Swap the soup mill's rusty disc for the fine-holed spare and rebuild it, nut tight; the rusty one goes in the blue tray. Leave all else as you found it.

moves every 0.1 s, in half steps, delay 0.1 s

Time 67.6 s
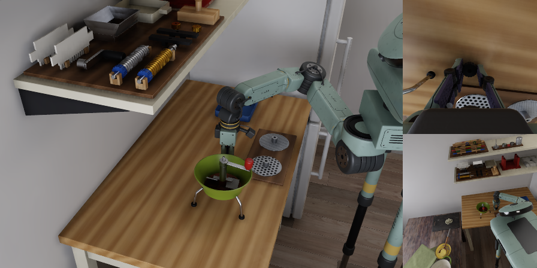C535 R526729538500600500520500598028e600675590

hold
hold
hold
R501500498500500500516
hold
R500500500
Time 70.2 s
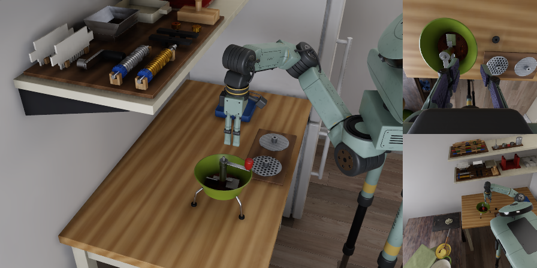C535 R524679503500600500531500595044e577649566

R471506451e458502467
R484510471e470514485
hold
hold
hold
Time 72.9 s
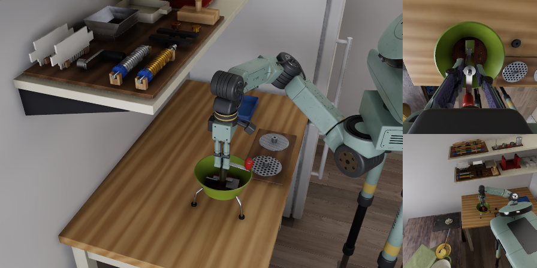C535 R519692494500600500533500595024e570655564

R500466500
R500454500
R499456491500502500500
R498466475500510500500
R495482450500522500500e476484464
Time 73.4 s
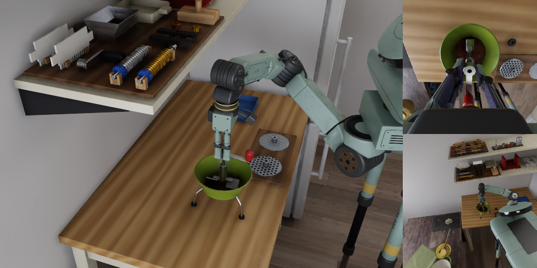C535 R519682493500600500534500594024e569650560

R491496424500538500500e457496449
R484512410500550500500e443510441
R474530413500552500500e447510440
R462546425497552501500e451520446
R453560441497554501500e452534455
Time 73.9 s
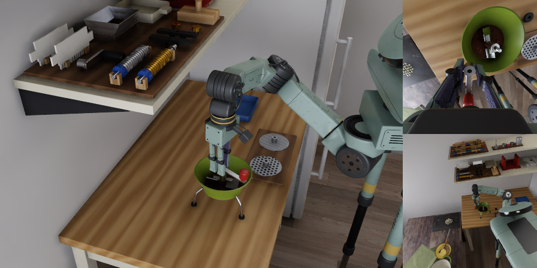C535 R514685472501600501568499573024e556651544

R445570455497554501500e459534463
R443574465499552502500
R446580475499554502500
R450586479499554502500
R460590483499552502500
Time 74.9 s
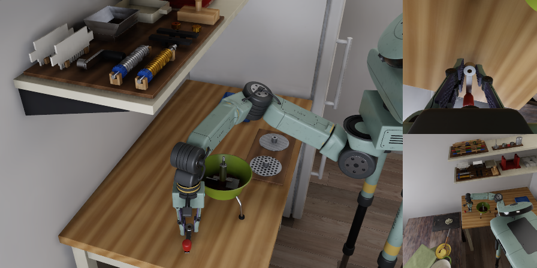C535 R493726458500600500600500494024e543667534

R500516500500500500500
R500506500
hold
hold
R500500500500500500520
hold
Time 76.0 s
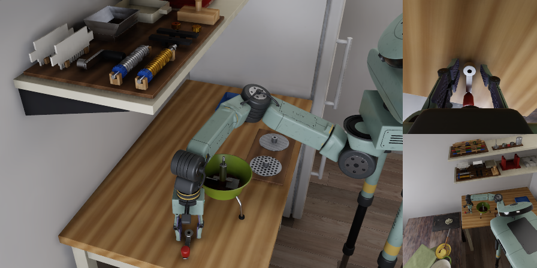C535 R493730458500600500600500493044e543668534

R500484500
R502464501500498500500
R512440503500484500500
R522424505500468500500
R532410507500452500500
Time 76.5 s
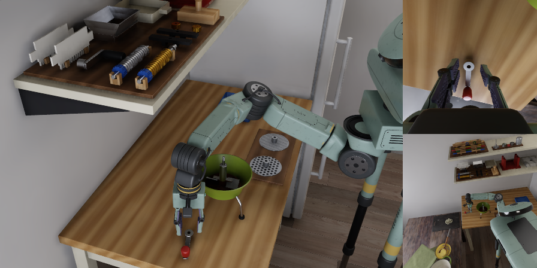C535 R495720458500600500600500502044e545663535

R542404509501442498500
R545400513501440498500
R545402517500440500500
R546410530500440500500
R545416547501438498500
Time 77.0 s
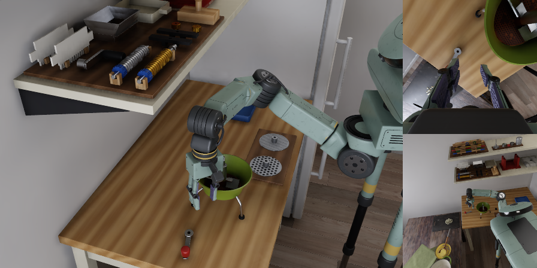C535 R506693462499600499584501554044e551655539

R540432569501438498500
R533452586503440499500
R530470598503440499500
R525484600501444498500
R517500581501466498500e538512558
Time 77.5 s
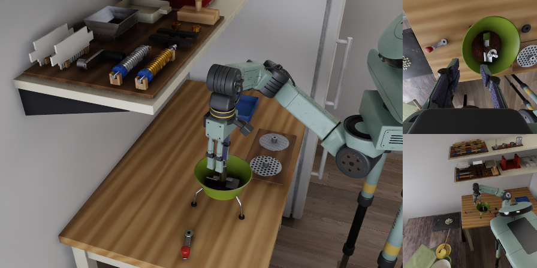C535 R517678484499600500541501591044e559658556

R511510557e543490542
R507510529e528488521
hold
hold
hold
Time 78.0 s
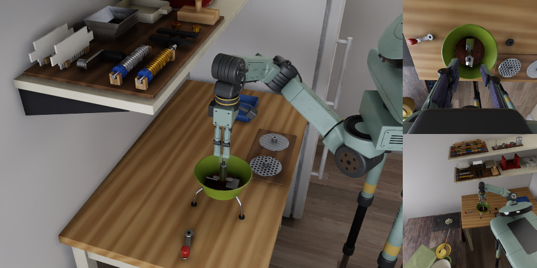C535 R519680494500600500532500595044e566657562

R500522500
R498548499
R497568501
R500572500
R502560501
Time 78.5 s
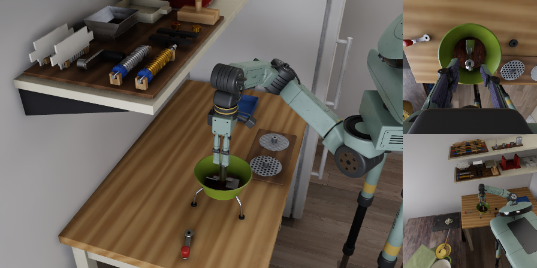C535 R519691494500600500532500595044e565663565

R500540500
R500518500
hold
R500500500
hold
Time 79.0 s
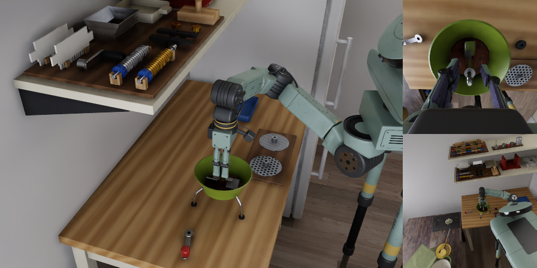C535 R519698494500600500532500595044e565666566

R500500500500500500460
R500500500500500500460
R500500500500500500460
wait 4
R500500500500500500462
hold
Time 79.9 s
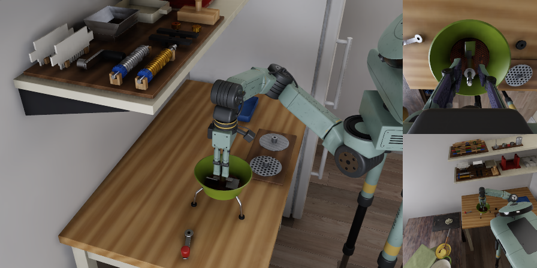C535 R519698494500600500532500595026e565666566

hold
hold
hold
R500496500
R500480500
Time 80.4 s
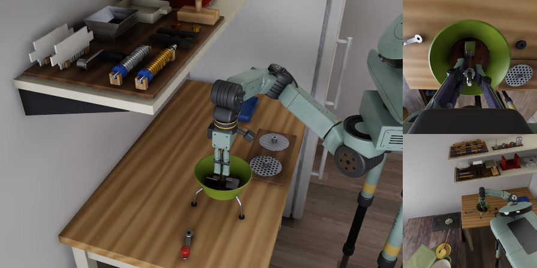C535 R519698494500600500532500595020e565666566

R500462500
R500446500
R500434500
R501430498
R500428500
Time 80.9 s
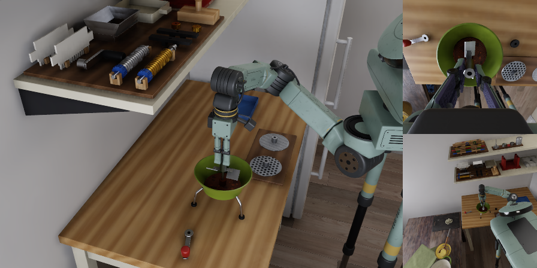C535 R519685494500600500532500595020e565659562

R500428500
R500436496e507458475
R499456476
R496478453
R494494428
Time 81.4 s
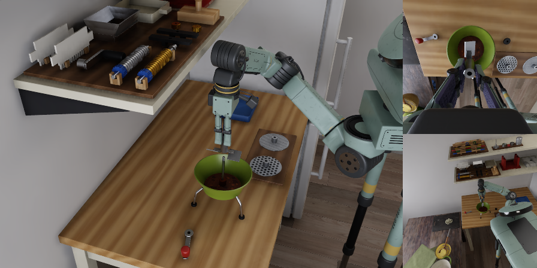C535 R518669490500600500532500595020e564650554

R493502410
R493510399500500500500
R491520403
R492536412
R493554419
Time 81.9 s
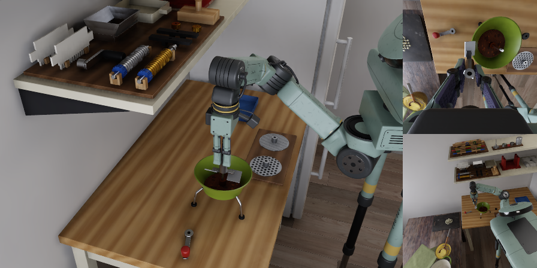C535 R516672466500600501532499595020e554648537

R496574433e473520471
R495586450e476526485
R497594466
R497598477
R500600485
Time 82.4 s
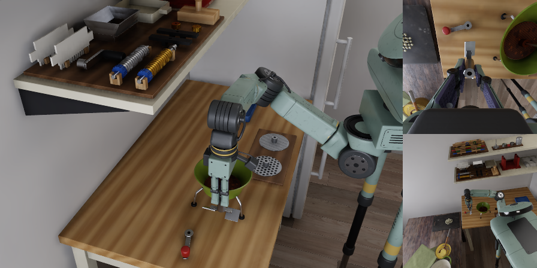C535 R515694451500600501532499595020e547656532

R501592492
R499578497
R500558500
R500534500
R500520500
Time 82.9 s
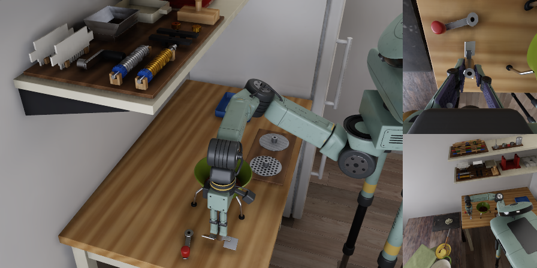C535 R515715449500600500532500595020e544664534

R500510500
hold
hold
R500500500500500500524
hold
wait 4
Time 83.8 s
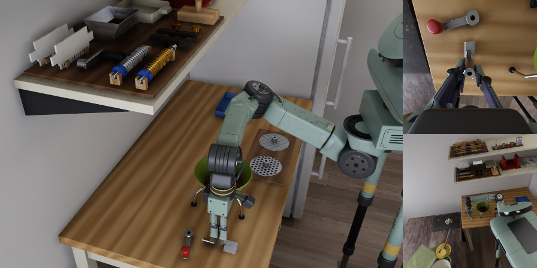C535 R515717449500600500532500595020e544665534

hold
hold
hold
hold
R500486500
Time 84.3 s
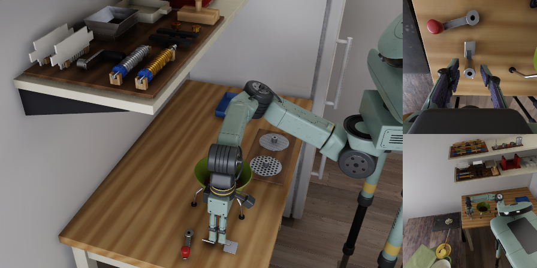C535 R515717449500600500532500595044e544665534

R500462500
R501438509
R502420525
R503418543
R505424561
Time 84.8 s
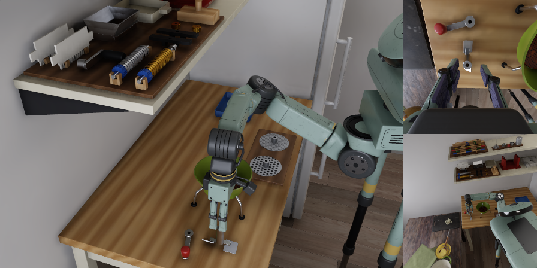C535 R515702453500600500532500595044e548658537

R506432572
R506438579
R505440585e543480551
R506446587
R506454587
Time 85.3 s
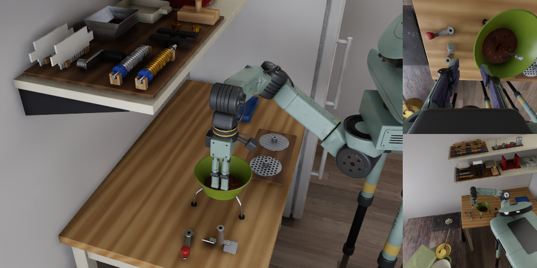C535 R517684474499600500532501595044e559653551

R505466589
R506484579
R504506556
R503514529
R500508511
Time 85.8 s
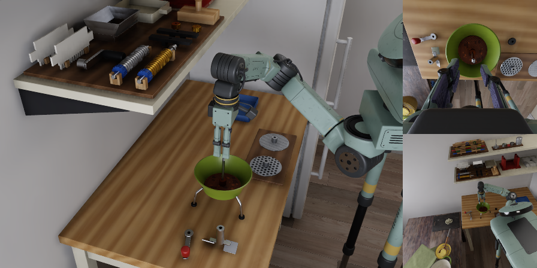C535 R519679493500600500532501595044e566655561

hold
R500500500
hold
R500514500
R500538500
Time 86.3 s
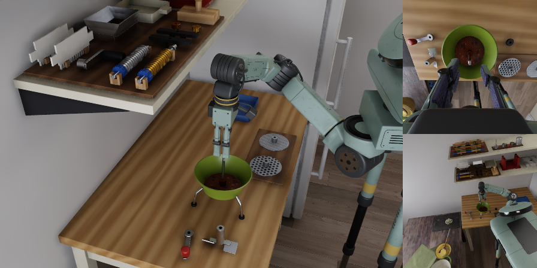C535 R519680494500600500532500595044e566656562

R500562500
R500580500e499534522
R500590500e499536522
R500588500
R500576500
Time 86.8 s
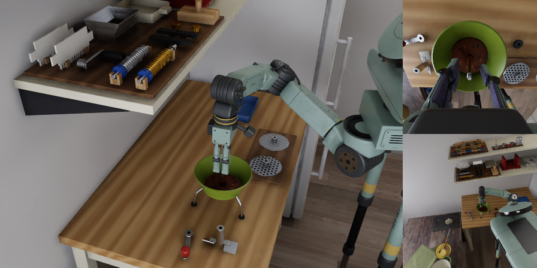C535 R519700494500600500532500595044e566665567

R500554500
R500534500
hold
hold
hold
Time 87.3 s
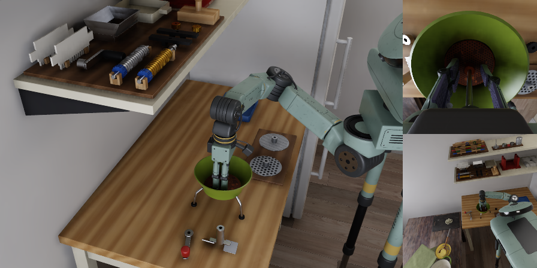C535 R519710494500600500532500595044e565669569

hold
R500500500500500500460
R500500500500500500460
R500500500500500500460
R500500500500500500460
hold
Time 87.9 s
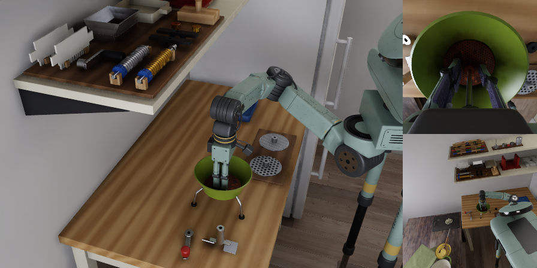C535 R519710494500600500532500595030e565669569

hold
hold
hold
R500496500
R500480500
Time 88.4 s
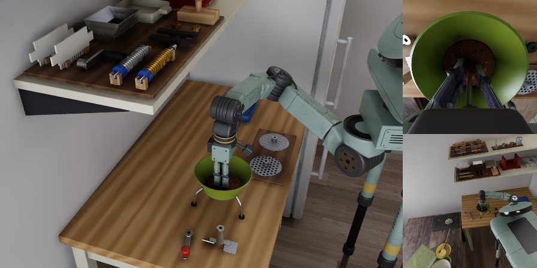C535 R519710494500600500532500595020e565669569

R500460500
R500440500
R500428500
R501426498
R501426498
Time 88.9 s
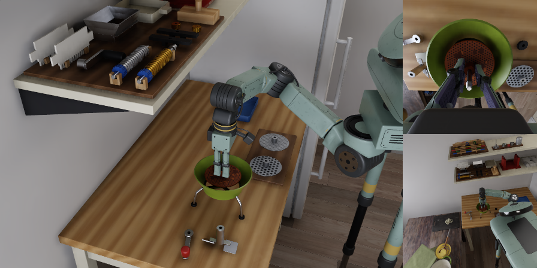C535 R519696494500600500532500595020e566662565

R500426500
R501428503
R506440516500502500500
R513454536500504500500
R522476566500508500500
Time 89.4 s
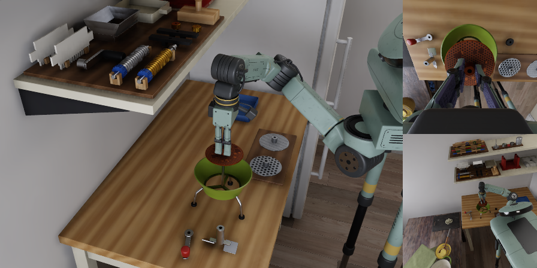C535 R520678496500600500533500594020e569655563

R530498589500514500500e560510554
R535514597501516498500e572516561
R535522596501516498500e587502557
R533526595501514498500e589504551
R535526596500514500500e583516546
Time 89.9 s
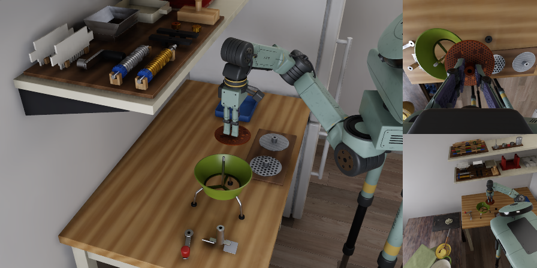C535 R528679521500600500545500589020e589657579

R533526595500516500500e591508537
R532526594501516498500e588506529
R533526597503516499500e580516526
R529528599502516501500e584504516
R526526598500516500500e576504511
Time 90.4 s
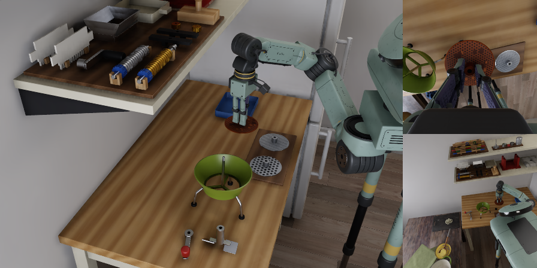C535 R537687547500600500558500582020e613661587

R523526599501516498500e560518513
R517528598500514500500e554510506
R512528603502516501500e551494498
R509526602502516501500e534504502
R502528601502516501500e519516506
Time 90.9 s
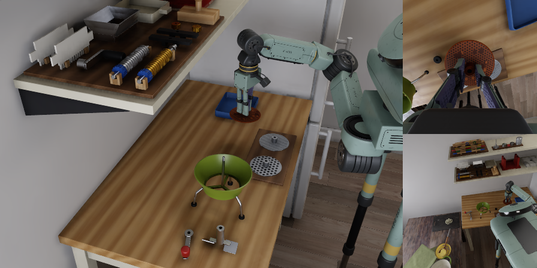C535 R542695575500600500569500572020e628663588

R500530602502516501500
R499528600502514501500
R498526601502514501500
R498528601503516499500
R498528601503516499500
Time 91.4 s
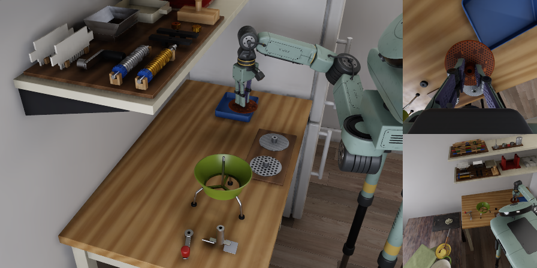C535 R543703603500600499579500561020e628669591

R496530601502514501500
R495534598502512501500
R496538592502510501500
R496540570
R496536544
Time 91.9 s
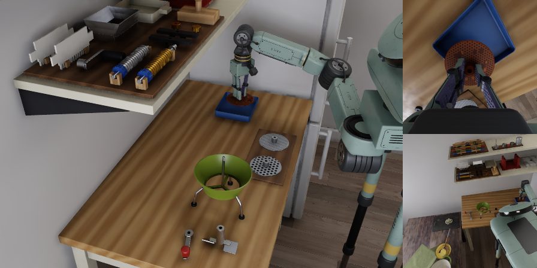C535 R543712629500600499586500552020e621675592

R496520520
hold
R499500497
hold
R500502500
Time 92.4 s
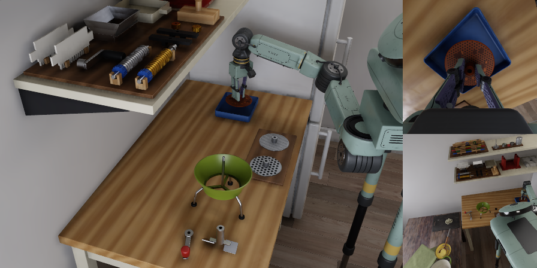C535 R542716633500600500586500552020e621676593

R498516499
R498532499
R500540500
R500538500
R500528500
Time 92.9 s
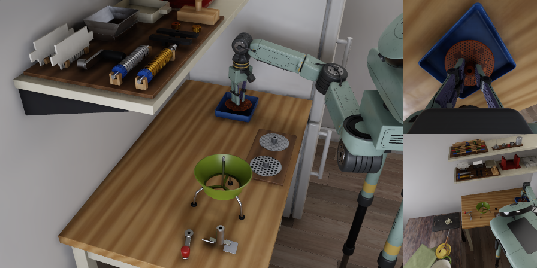C535 R542723633500600500586500552020e622680594

R500518500
R500508500
hold
hold
R500500500500500500523
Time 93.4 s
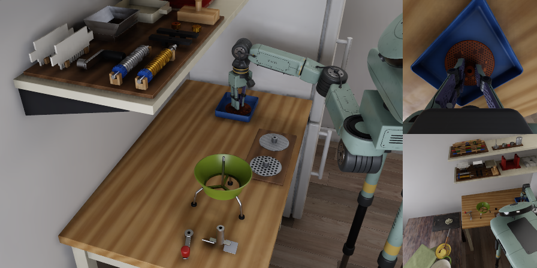C535 R542727633500600500586500552020e622681594

hold
hold
hold
hold
hold
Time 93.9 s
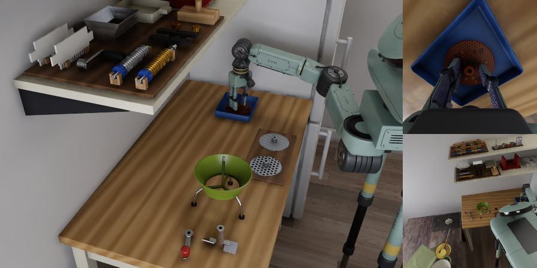C535 R542727633500600500586500552043e622681594

R500492500
R500476500
R505466489500496500500
R513464471500492500500
R526470448500484500500
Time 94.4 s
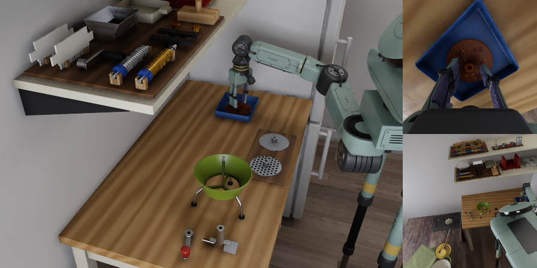C535 R543722631500600500584500554043e624678593

R537478424498474499500
R543482410498468499500e567484490
R545486404500466500500e571466482
R546488402498466499500e567472481
R545490404496466498500e557488483
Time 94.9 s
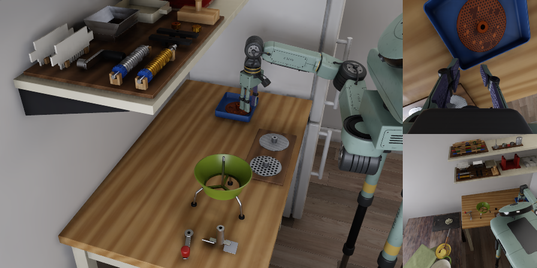C535 R554716609500600501568499574043e642672590

R545492404498464499500e552498485
R545490404498466499500e549502486
R545492404496468498500e540502487
R545494404496466498500e538506488
R538500416498474499500e533508490
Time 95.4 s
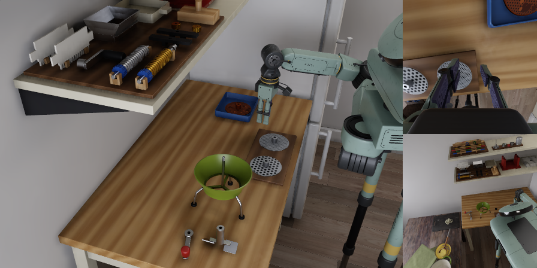C535 R566714583500600501541499591043e655672586

R529510438498488499500e523506492
R518512464
R506506485
hold
hold
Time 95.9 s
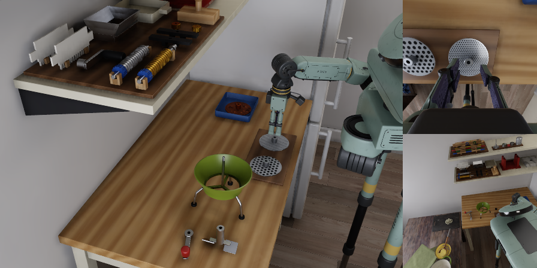C535 R572715571500600501533499595043e659673584

R500500500
R500508500
R499522497
R499534497
R498538499
